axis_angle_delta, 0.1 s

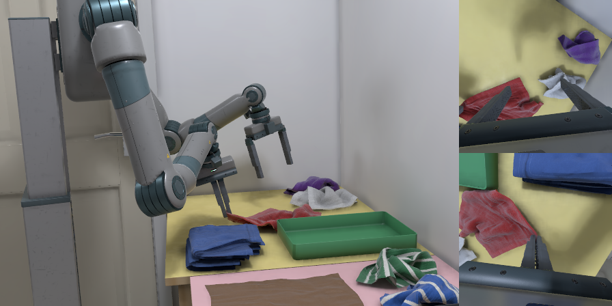R 393 -43 811, 26 9 -96, -95 18 -24, 3. L 614 99 901, 23 -7 -97, 93 32 19, 125. Base. Camera -46 -1543 1267, 29 94 -17, 95 -30 -5

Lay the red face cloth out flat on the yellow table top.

right position: 0.0 0.0 0.0; rotation: -0.25 -0.93 0.26 0.2; gripper: 0.4
left position: -0.3 -0.2 0.0; rotation: 0.20 0.10 -0.97 5.0; gripper: 11.6
